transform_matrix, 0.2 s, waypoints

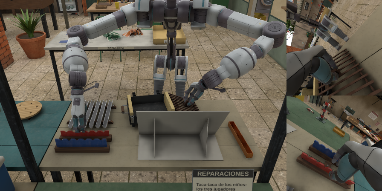R 848 -376 97, 1 0 -100, 98 17 1, 30, tips 22 33 153, 30 84 154, 6 83 154. L 493 166 82, 14 -42 -90, 95 30 1, 10, tips 21 -43 153, 30 -73 155, 6 -73 155. Base. Camera 1774 147 892, -84 -17 -52, -19 98 -2
right matrix: -0.173 0.985 0.006 0.848 0.985 0.173 0.001 -0.376 0.000 0.006 -1.000 0.097; gripper: 0.030; thumb: 0.022 0.033 0.153; index: 0.030 0.084 0.154; middle: 0.006 0.083 0.154
left matrix: -0.266 0.953 0.142 0.493 0.856 0.302 -0.420 0.166 -0.443 0.009 -0.896 0.082; gripper: 0.010; thumb: 0.021 -0.043 0.153; index: 0.030 -0.073 0.155; middle: 0.006 -0.073 0.155
base: 0.000 0.000 0.000

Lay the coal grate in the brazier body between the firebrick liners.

right matrix: -0.186 0.983 0.008 0.848 0.983 0.186 -0.001 -0.376 -0.003 0.008 -1.000 0.098; gripper: 0.031; middle: 0.005 0.083 0.154
left matrix: -0.267 0.955 0.131 0.494 0.860 0.297 -0.415 0.167 -0.436 0.002 -0.900 0.083; gripper: 0.000; thumb: 0.025 -0.074 0.140; index: 0.029 -0.052 0.146; middle: 0.006 -0.061 0.150
base: 0.000 0.000 -0.001
